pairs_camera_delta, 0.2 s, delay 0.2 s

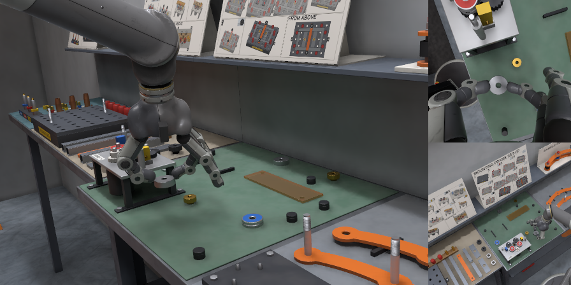R -95 68 914, 2 84 54, 97 -14 18, 30, tips 0 -30 159, 30 97 175, 0 24 161, -30 97 175. Base. Camera 388, -9 -96 -27

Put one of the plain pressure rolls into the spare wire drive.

position x=-13 y=-77 z=+49 rotation rx=-0.4 ry=+0.0 rz=+0.3 grip=-15 thumb thumb_x=+0 thumb_y=+10 thumb_z=-5 index index_x=+0 index_y=-3 index_z=+1 middle middle_x=+0 middle_y=-15 middle_z=-7 ring ring_x=+0 ring_y=-3 ring_z=+1 | base forward=+0 left=+0 turn_left=+0.0
